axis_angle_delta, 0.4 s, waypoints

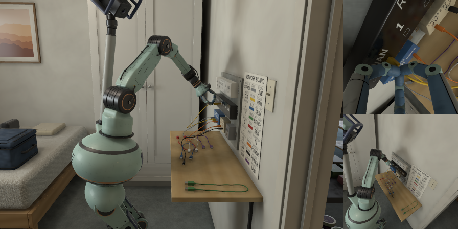R 598 271 1030, 58 -25 -77, -77 15 -62, 0, tips 0 -9 132, 7 1 135, -7 1 135. Base. Camera -144 -1226 1344, 29 93 -23, 96 -29 1

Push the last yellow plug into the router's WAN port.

position: -0.3 0.0 0.0; rotation: 0.74 0.63 0.25 0.1; thumb: 0.0 0.1 -0.4; index: -0.7 -0.2 -1.0; middle: 0.7 -0.1 -1.0
base: 0.0 0.0 0.0
